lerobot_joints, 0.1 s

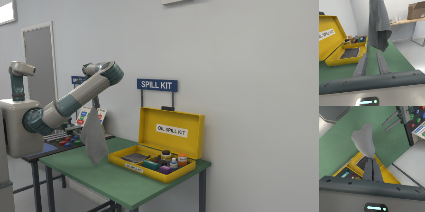R joints 134 39 -99 122 -67 75 -52, 497 -107 425, 31 19 -93, 67 65 35, 3. L joints 45 58 -59 109 140 -45 -79, 521 118 167, 0 -98 -21, -100 0 0, 31. Torso joints 733. Base. Camera -503 -1559 697, 73 66 -16, 67 -74 -1
{"right_j1.pos": 134.4, "right_j2.pos": 39.1, "right_j3.pos": -99.3, "right_j4.pos": 121.7, "right_j5.pos": -67.1, "right_j6.pos": 75.1, "right_j7.pos": -51.6, "right_grip.pos": 2, "left_j1.pos": 45.3, "left_j2.pos": 58.0, "left_j3.pos": -59.4, "left_j4.pos": 109.4, "left_j5.pos": 140.2, "left_j6.pos": -45.5, "left_j7.pos": -79.4, "left_grip.pos": 25, "t1.pos": 733.0, "forward.pos": 0.0, "left.pos": 0.0, "turn_left.pos": 0.0}

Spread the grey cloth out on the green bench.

{"right_j1.pos": 134.3, "right_j2.pos": 39.2, "right_j3.pos": -99.2, "right_j4.pos": 121.7, "right_j5.pos": -67.2, "right_j6.pos": 74.8, "right_j7.pos": -51.5, "right_grip.pos": 2, "left_j1.pos": 45.3, "left_j2.pos": 58.0, "left_j3.pos": -59.4, "left_j4.pos": 109.4, "left_j5.pos": 140.2, "left_j6.pos": -45.5, "left_j7.pos": -79.5, "left_grip.pos": 25, "t1.pos": 733.0, "forward.pos": 0.0, "left.pos": 0.0, "turn_left.pos": 0.0}
